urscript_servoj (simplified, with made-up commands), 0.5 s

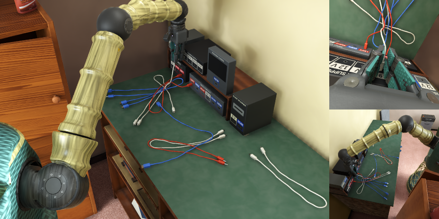R joints 130 9 -18 60 9 -71 33, 918 -479 979, -1 1 -100, 81 58 0, 10. Torso joints 495. Base. Camera -583 -614 1862, 78 11 -62, 11 -99 -3
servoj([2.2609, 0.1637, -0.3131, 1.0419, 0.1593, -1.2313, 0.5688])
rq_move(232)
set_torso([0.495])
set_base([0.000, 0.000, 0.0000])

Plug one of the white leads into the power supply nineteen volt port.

servoj([2.2661, 0.1610, -0.3149, 1.0517, 0.1578, -1.2167, 0.5680])
rq_move(204)
